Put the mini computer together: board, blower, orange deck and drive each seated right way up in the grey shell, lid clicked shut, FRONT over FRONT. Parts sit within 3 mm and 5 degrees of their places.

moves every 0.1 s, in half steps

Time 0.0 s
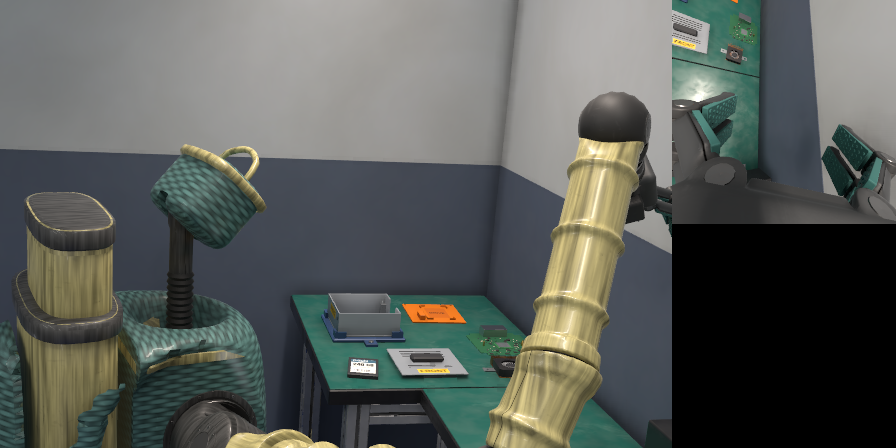C514 R607576568535574557593464489112e548626469

R498500502
B496500498
R500498500 B486500492
B472500485
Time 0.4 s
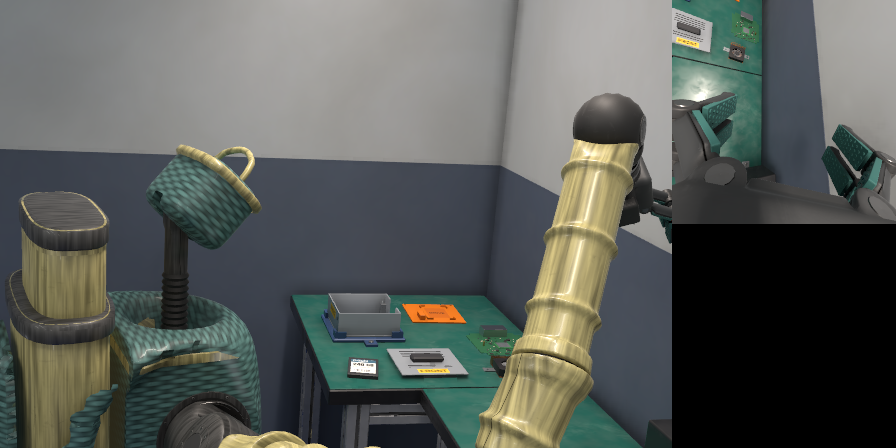C514 R603576563536575556593465487112e545626467

B460501478
B450501472
R496498498 B443502470
B440502468
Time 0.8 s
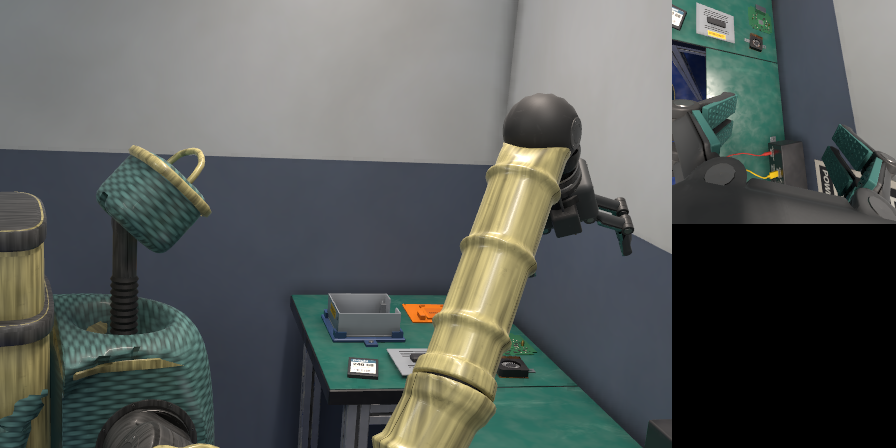C514 R578576540541575553591465479112e514626451

B439502468
B443502470
B450501474
B461501480
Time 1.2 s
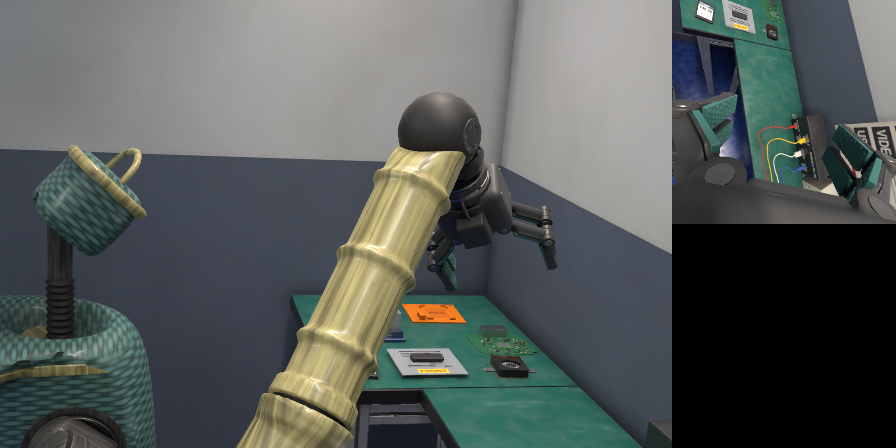C514 R550576519545574549589464472112e478627434

B474500486
R502500504 B488500494
hold
hold
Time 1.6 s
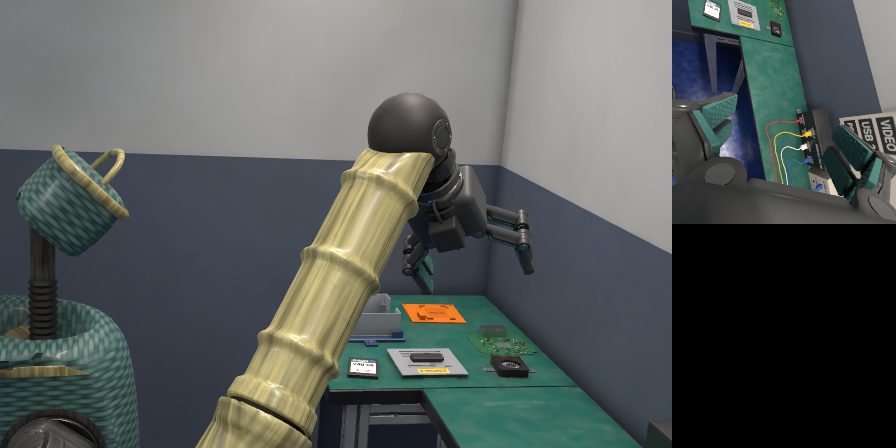C514 R545576515546574548589464470112e468626431

hold
hold
hold
B500500500
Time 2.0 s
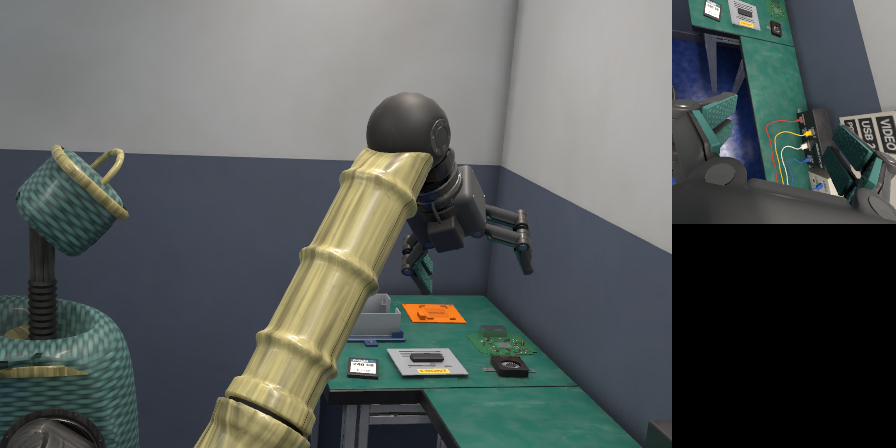C514 R544576515546574548589464470112e467626431

R500494502
R498486502e500488500
R498476502e500476498
R498466502e498468498
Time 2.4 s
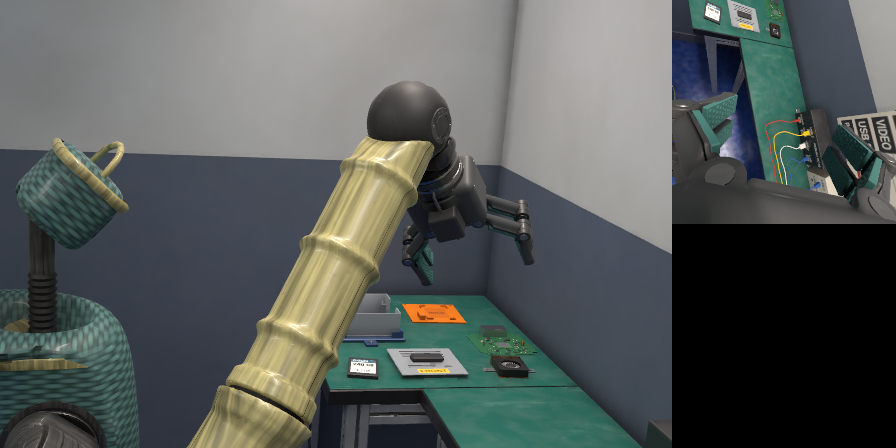C514 R544572515546574548589464470112e467624431

R500460502e500462500
R500452500e502454502
R498442502e502448504
R498448502e500452502
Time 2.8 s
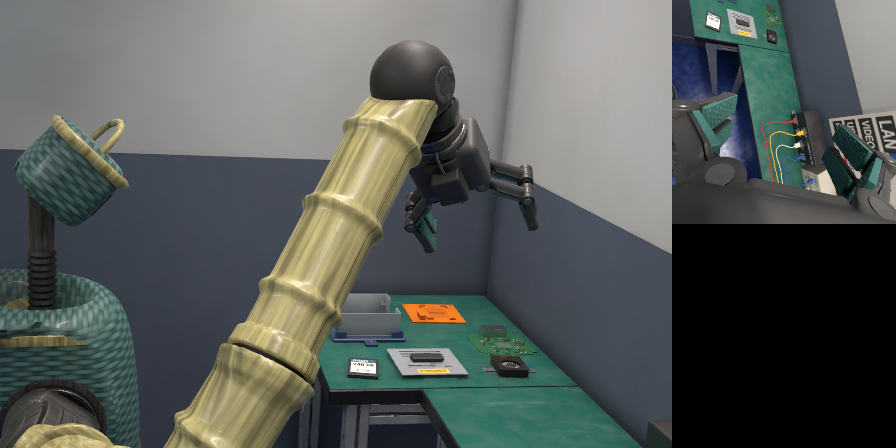C514 R544561515546574548589464470112e468614431

R500458502e500458500
R500460500e500460498
R500454502e500456500
R498452504e500454500
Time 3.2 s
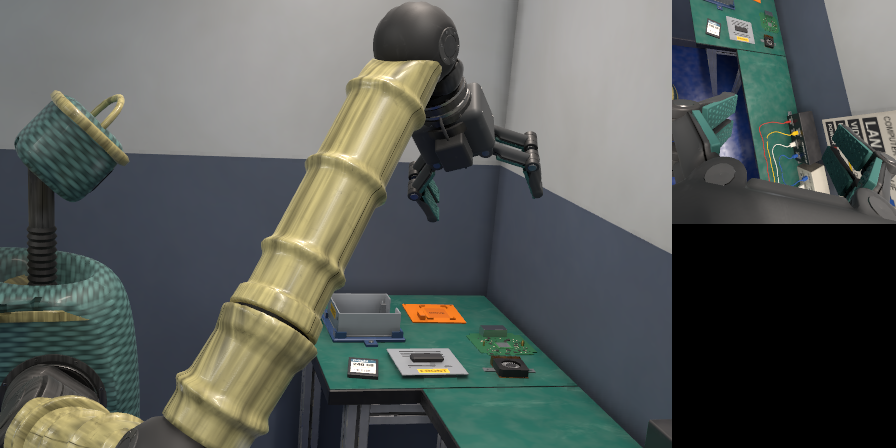C514 R544552515546574548589464470112e468604431

R498454502e500456500
R500458500e498458498
R500458502e498458500
R498458502e500460500
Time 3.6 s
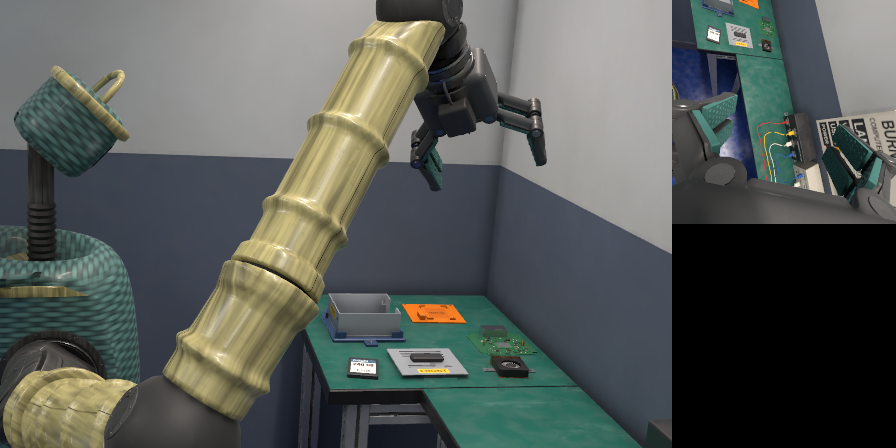C514 R544542515546574548589464470112e468595431

R498458502e500460500
R500460500e500460498
R500456502e500458500
R500458502e500458500
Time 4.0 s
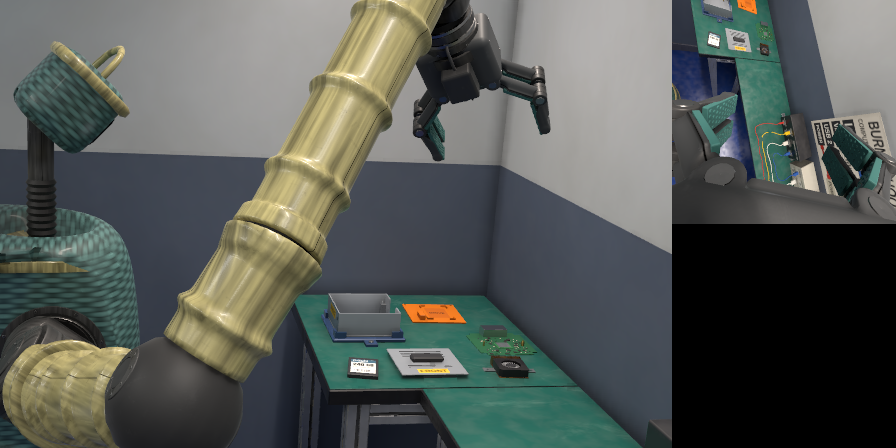C514 R545533515546574548589464470112e468586431

R498458502e500458500
R498458502e500458500
R498458502e500458500
R500458502e500460500
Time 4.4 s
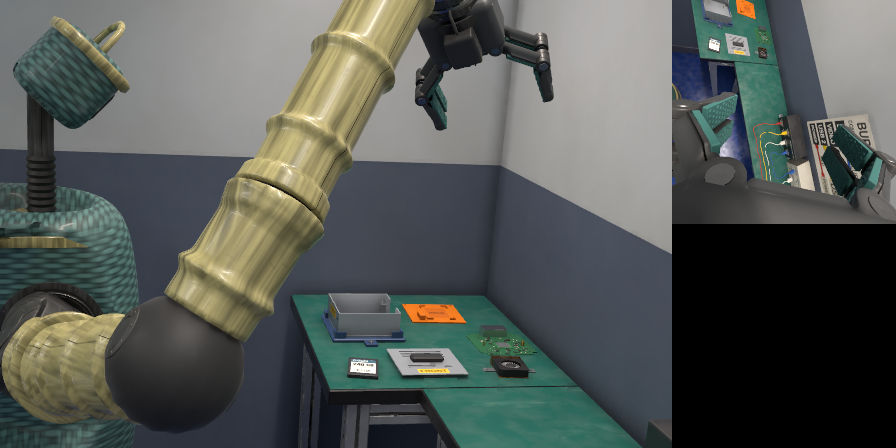C514 R544524515546574548589464470112e468577431

R500460502e500462500
R500462502e500462500
R498466502e498464498
R498474502e498472494
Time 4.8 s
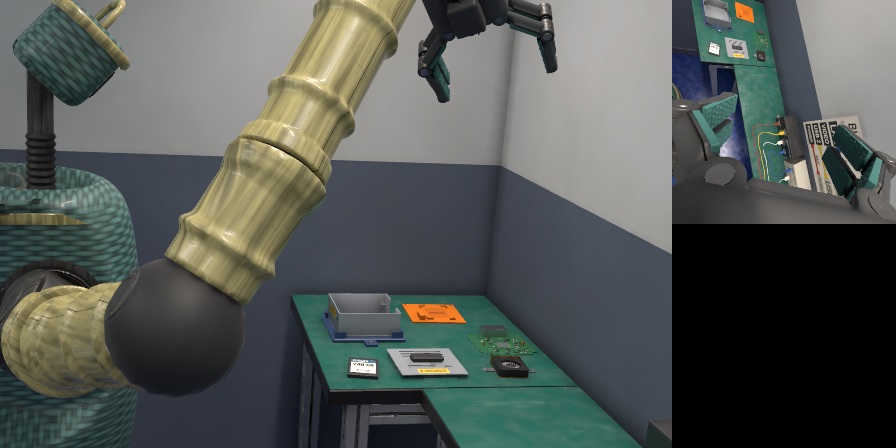C514 R544517515546574548589464470112e467569431

R498484500e498482496
R500494500
hold
hold
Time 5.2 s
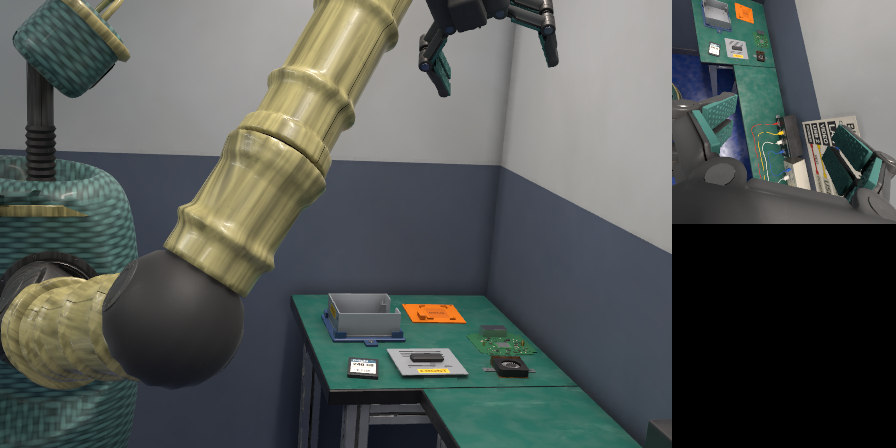C514 R545516515546574548589464470112e467566431

hold
hold
R503510516500500500460
R508522533500500500460
R514538559498500500460
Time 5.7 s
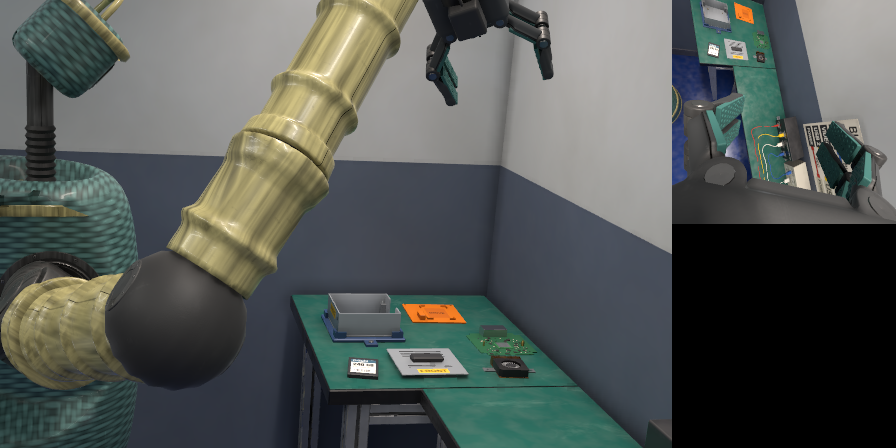C514 R546519520546574548589464470089e468567431

R520552577496498502468
R522558587494498502500
R525558588494498502500
R523558589492496505500
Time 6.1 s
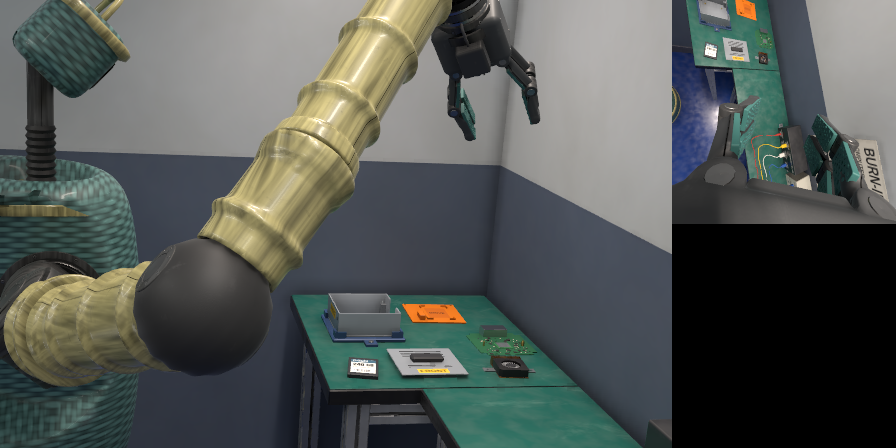C514 R551532538544578545590465473069e473565434

R523556589490494505500
R525554590490494505500e545480541
R523554591488496505500e549480544
R523556591488496505500
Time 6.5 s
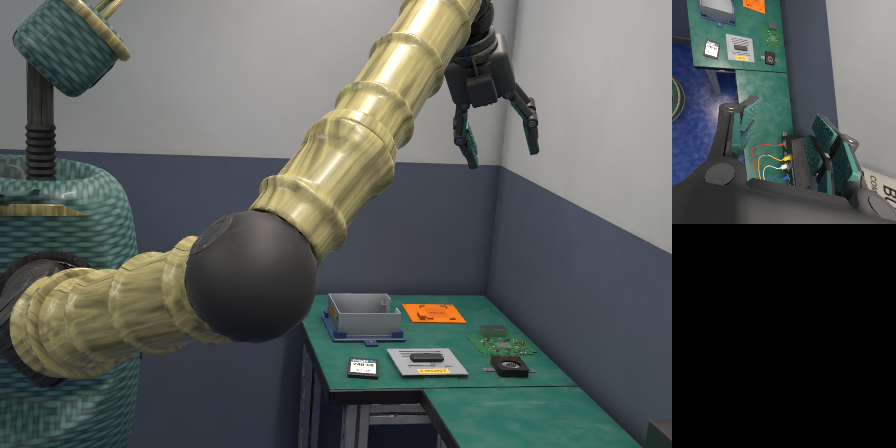C514 R556544557539583540592467479069e482560443

R523554593488494505500
R525552590490494507500
R523552591490494507500
R523554589490494505500
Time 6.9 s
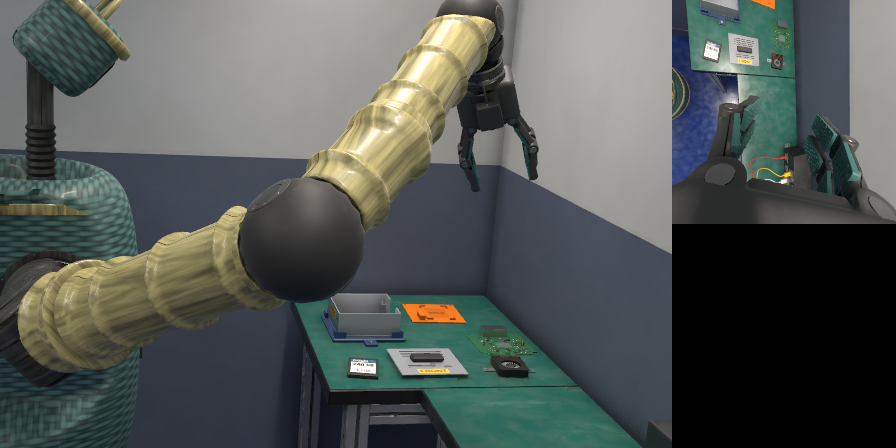C514 R561556577533588535594470486069e493555456

R523552591488496505500
R523552591488496507500
R523554591490494507500
R525554588490494505500e550496579
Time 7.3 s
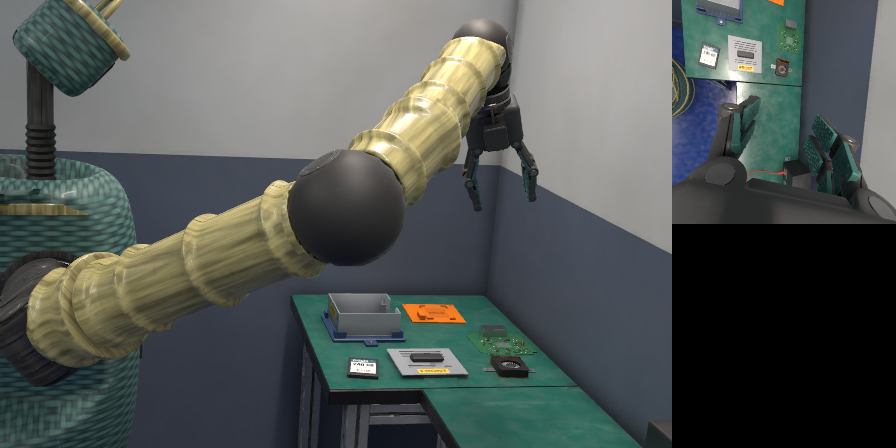C514 R566568596527592528596474492069e503550472

R524554586490494505500
R523558591490494507500
R523556589490494507500
R522558587490494505500
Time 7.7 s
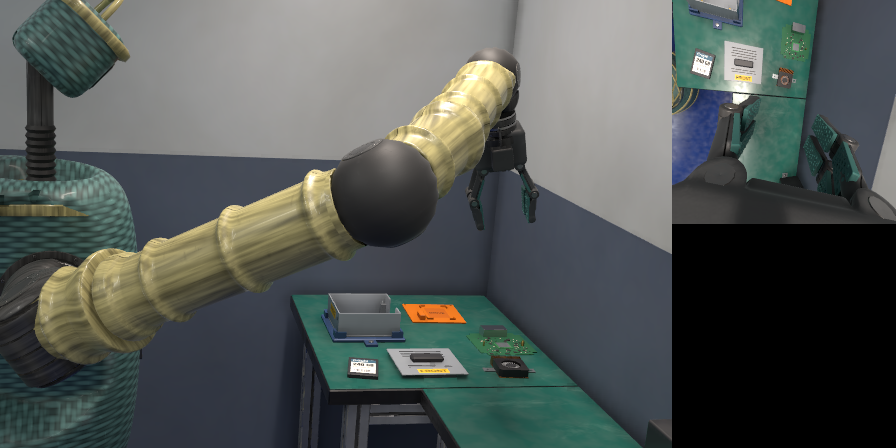C514 R571580615521595522598479499069e513550491

R522558587490494505500
R522562585490494507500
R522562585490494507500
R522564583490494507500
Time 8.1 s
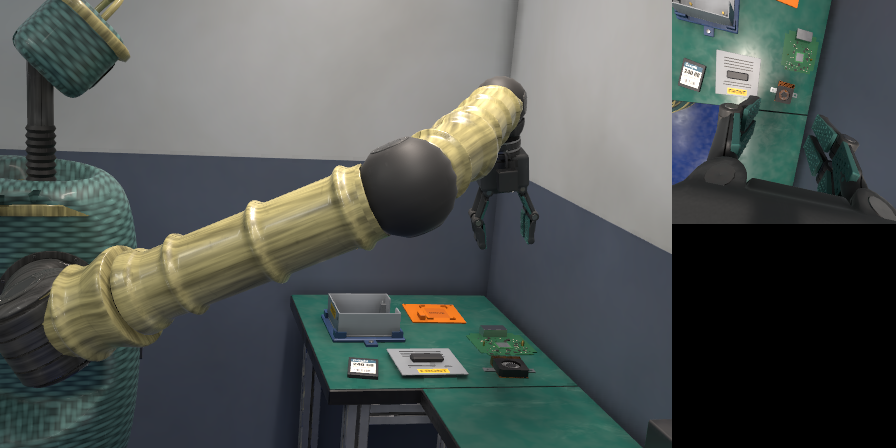C514 R576594634515598515599484505069e521551511

R522564583490494507500
R522568581490494507500
R520570579492494505500
R520570577492494505500
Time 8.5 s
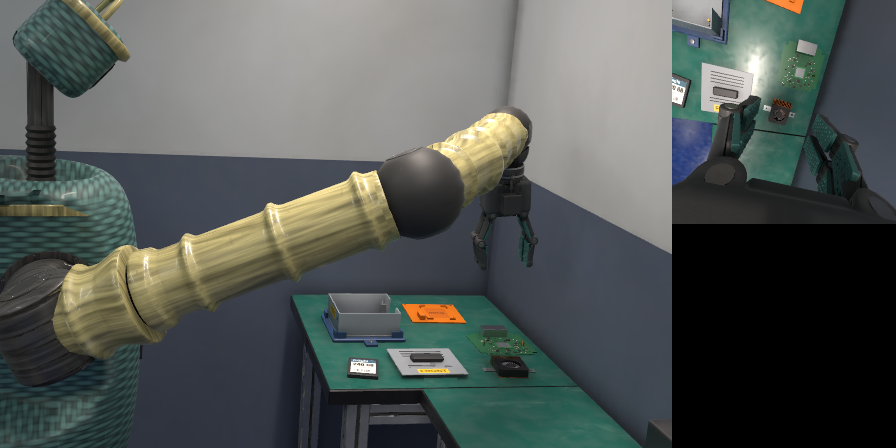C514 R581609651509599509599490510069e527557533

R520572575492494507500
R519576573490494507500
R519578571490494507500
R517578569492494507500
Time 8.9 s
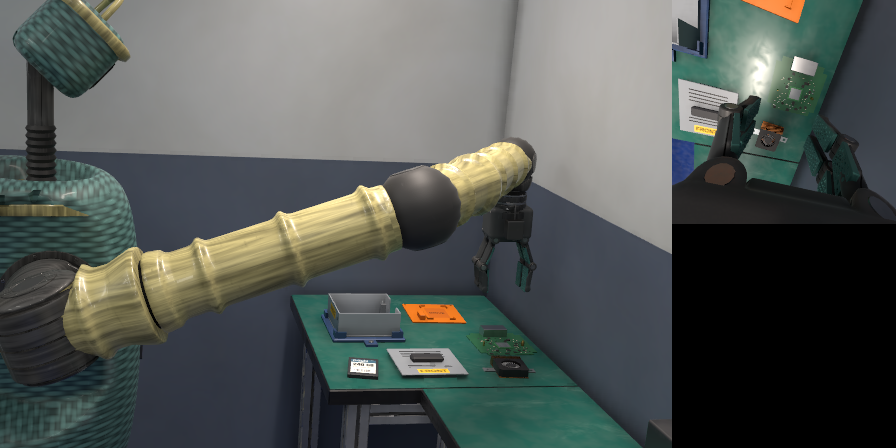C514 R585626667502600502599498515069e530567555

R517580567494496504500
R517580561496498502500
R516572551498498502500
R511552535
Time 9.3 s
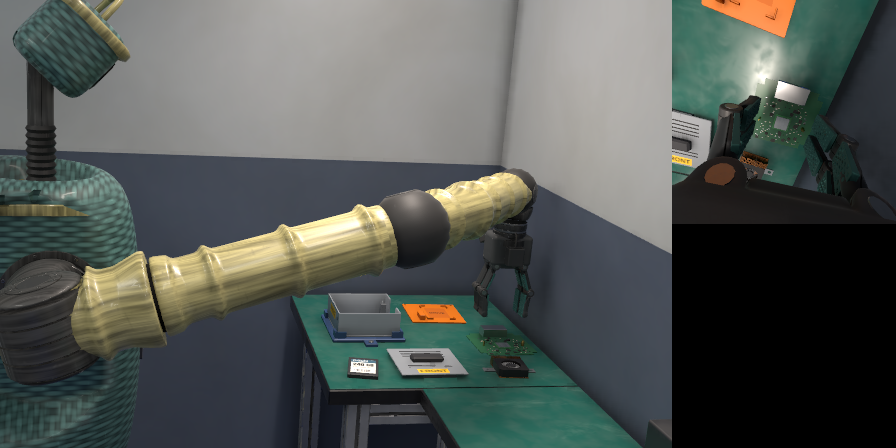C514 R588642679499600499598502517069e530579573

R506532522500500498500
R503512510
hold
hold
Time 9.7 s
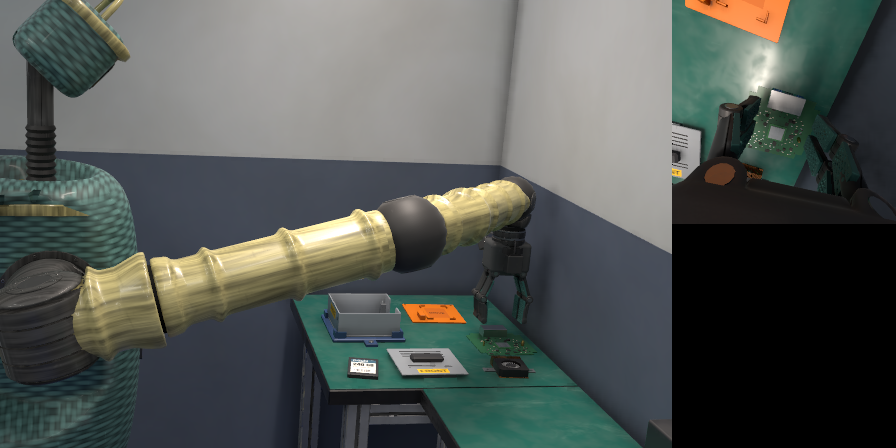C514 R589645681500600499599501517069e529582577

hold
hold
R498504500
R498512500
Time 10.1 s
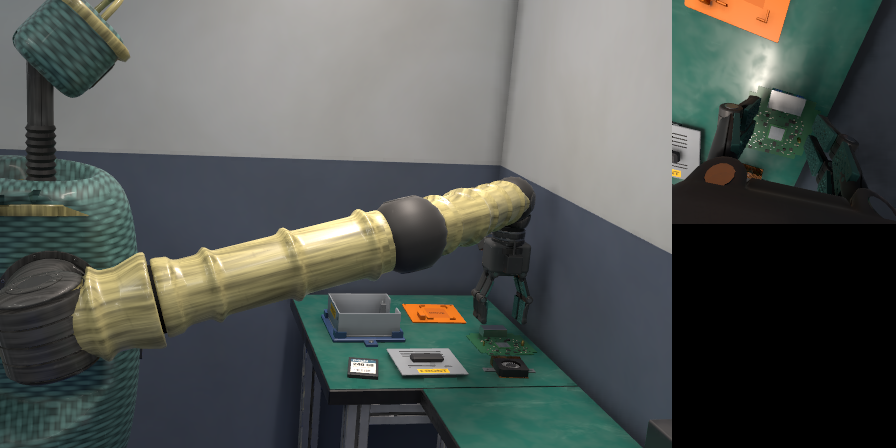C514 R588645681500600499598500517069e529582577

R496520502500498500500
R496524502
R498526500
R500524500
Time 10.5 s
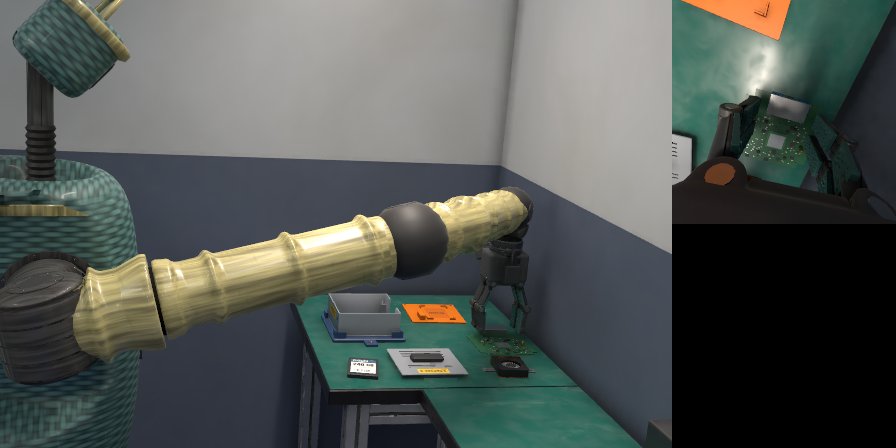C514 R588651681500600499598500518069e530584577

R498520500
R498512500
hold
R500500500
hold
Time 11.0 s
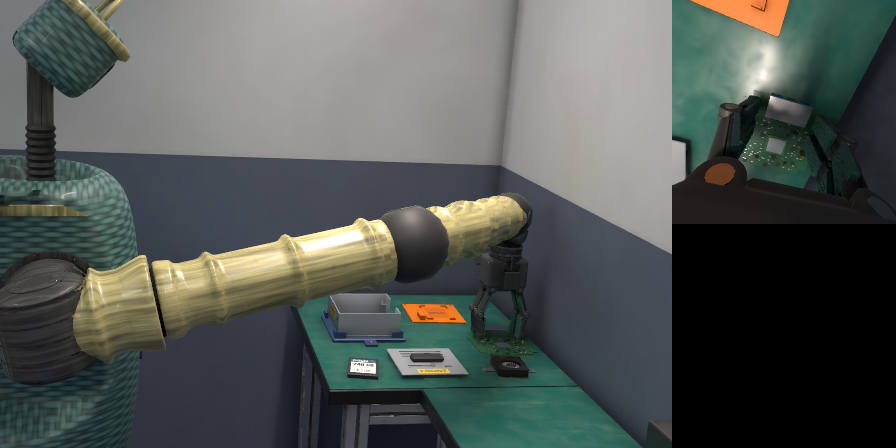C514 R588653681500600499598500518069e530585576

hold
R500500500500500500468
hold
hold
hold
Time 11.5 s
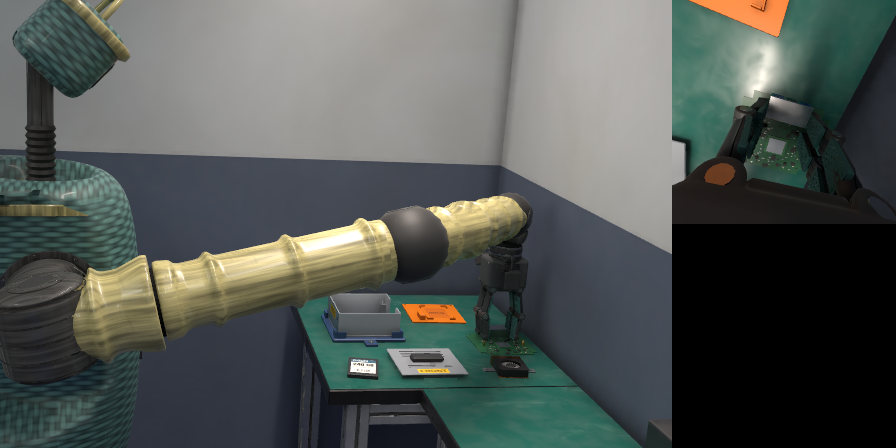C514 R588653681500600499598500518049e530586576

hold
hold
R498492500
R498480500
R488458501500510498500
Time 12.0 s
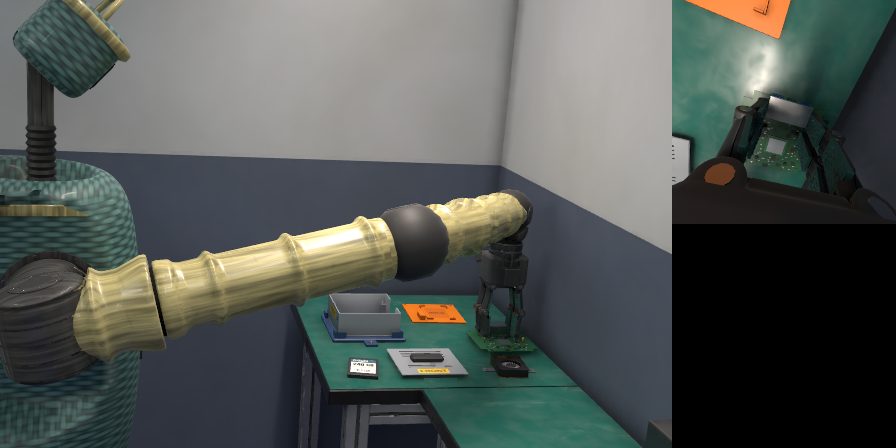C514 R588650681500600499599500517049e530585576

R470436502500526498500
R454432503500540500500
R442448504500548500500
R438468505500552500500
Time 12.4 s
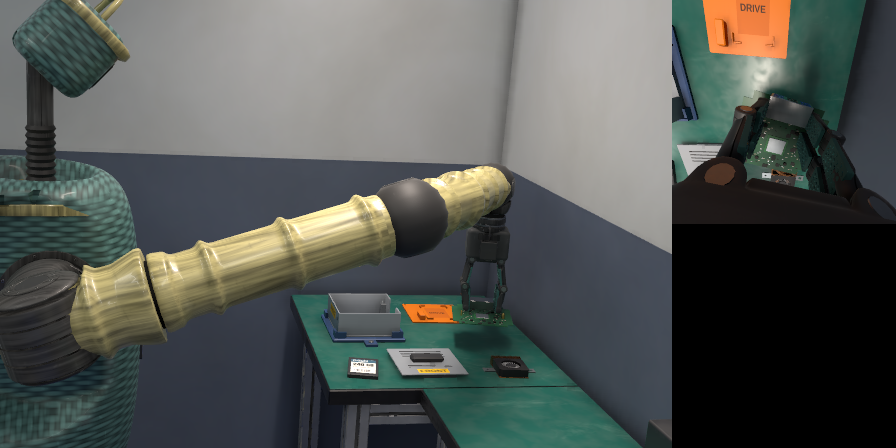C514 R577638682501600499599499486049e529575573

R434478503500554500500
R432482503500556502500
R430486505500556502500
R430490505500554500500
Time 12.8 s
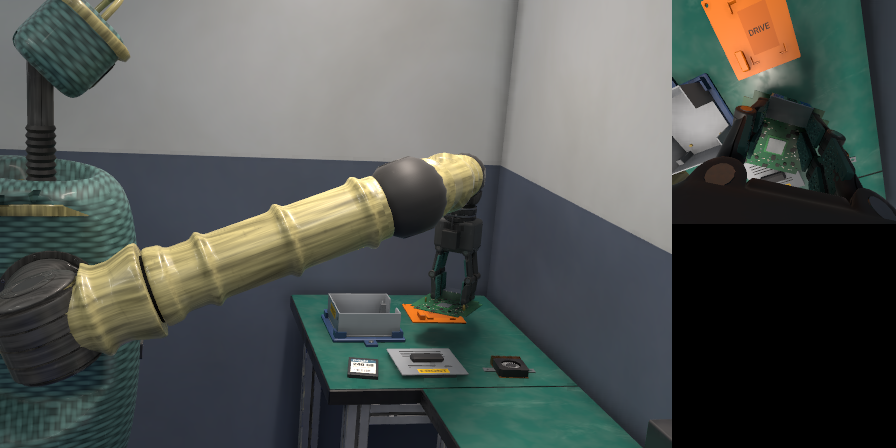C514 R562635683500600499585499447049e527566569

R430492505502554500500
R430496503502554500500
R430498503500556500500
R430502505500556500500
